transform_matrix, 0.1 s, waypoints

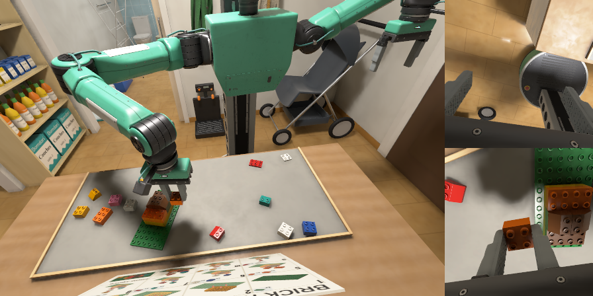R 593 -346 118, 1 1 -100, -22 -98 -2, 30. L 398 369 320, 0 0 -100, 0 -100 0, 110. Base. Camera 954 -251 567, -76 9 -65, 17 98 -7
right matrix: 0.975 -0.220 0.009 0.593 -0.220 -0.975 0.014 -0.346 0.006 -0.016 -1.000 0.118; gripper: 0.030
left matrix: 1.000 0.000 -0.002 0.398 0.000 -1.000 -0.002 0.369 -0.002 0.002 -1.000 0.320; gripper: 0.110
base: 0.000 0.000 0.000

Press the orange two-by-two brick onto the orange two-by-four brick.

right matrix: 0.973 -0.233 0.009 0.593 -0.233 -0.973 0.010 -0.396 0.006 -0.012 -1.000 0.121; gripper: 0.018
left matrix: 1.000 0.000 -0.001 0.398 0.000 -1.000 -0.001 0.369 -0.001 0.001 -1.000 0.320
base: 0.000 0.000 0.001
